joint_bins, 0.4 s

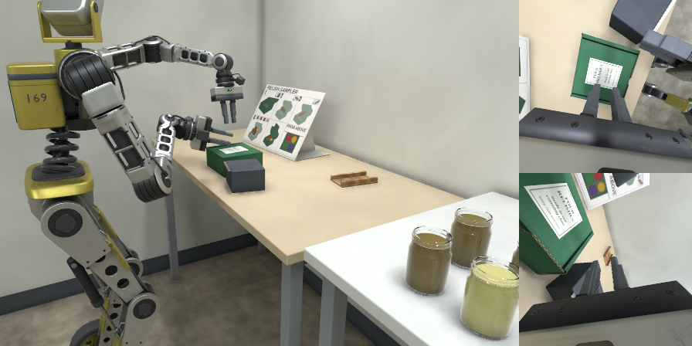R joints 20 7 -58 111 -47 -86 -27, 477 -40 943, 94 -19 -28, 27 -5 96, 20. L joints 102 21 -108 73 113 -71 -41, 533 65 984, 1 -21 -98, -100 -4 0, 20. Torso joints 422. Base. Camera -40 -1206 1250, 46 83 -32, 88 -48 0

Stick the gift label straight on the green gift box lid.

128 128 128 128 128 128 128 47 129 128 129 126 129 126 127 46 128 128 128 128
